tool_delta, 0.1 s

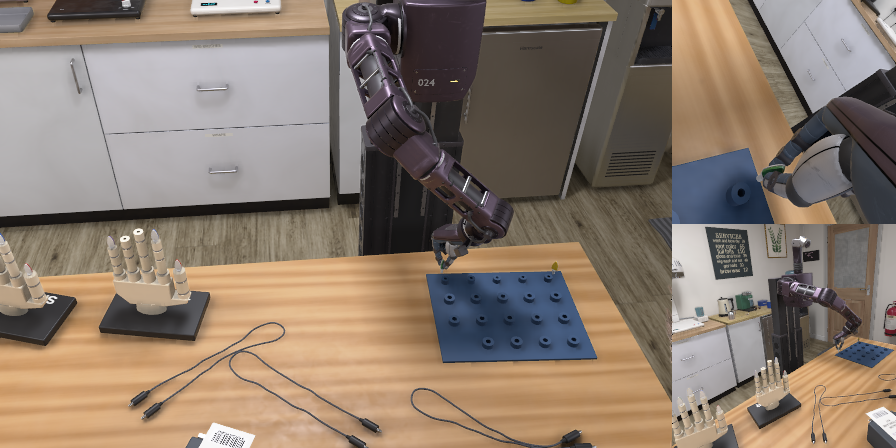R 231 974 1057, 0 100 0, -63 0 77, 0, tips 13 31 104, 14 44 105, 6 36 58, -8 34 52, -18 33 47. Base. Camera 1877, 0 63 77, 100 0 0

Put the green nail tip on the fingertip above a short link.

R506504488501501508501t501505498i501495498m500500499r500500499l500500500 B500500500
